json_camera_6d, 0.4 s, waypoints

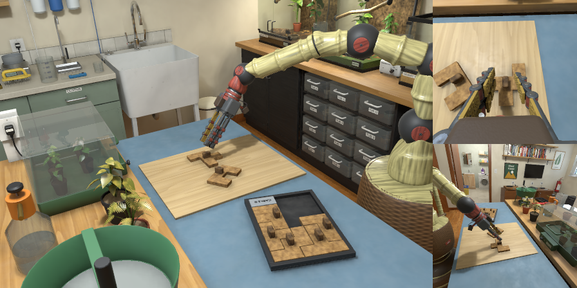R -33 -18 1491, -49 86 12, -46 -38 80, 40. Base. Camera 1524, -6 -89 -44
{"arm": {"position": [-0.033, -0.018, 1.491], "rotation": [-0.737, -0.335, -0.587, -0.464, -0.380, 0.800], "gripper": 0.040}, "base": [0.000, 0.000, 0.000]}

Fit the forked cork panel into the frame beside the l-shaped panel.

{"arm": {"position": [-0.032, -0.013, 1.494], "rotation": [-0.737, -0.335, -0.588, -0.464, -0.382, 0.799], "gripper": 0.040}, "base": [0.000, 0.000, 0.000]}
